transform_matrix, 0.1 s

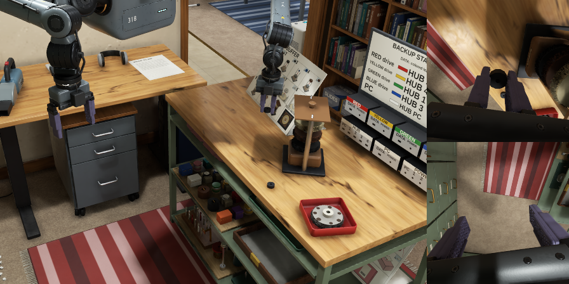R 300 -463 394, 0 0 -100, 0 100 0, 94. L 423 271 210, 0 -1 -100, 88 47 0, 26. Base. Camera 1340 -1090 1099, -55 64 -54, 74 67 3
right matrix: -1.000 -0.001 0.000 0.300 -0.001 1.000 0.001 -0.463 0.000 0.001 -1.000 0.394; gripper: 0.094
left matrix: -0.471 0.882 0.002 0.423 0.882 0.472 -0.007 0.271 -0.008 -0.001 -1.000 0.210; gripper: 0.026
base: 0.000 0.000 0.000

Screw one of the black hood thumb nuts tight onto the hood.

right matrix: -1.000 -0.001 -0.001 0.300 -0.001 1.000 0.000 -0.463 0.001 0.000 -1.000 0.394
left matrix: -0.810 0.586 -0.001 0.444 0.586 0.810 0.001 0.300 0.001 0.000 -1.000 0.246; gripper: 0.000
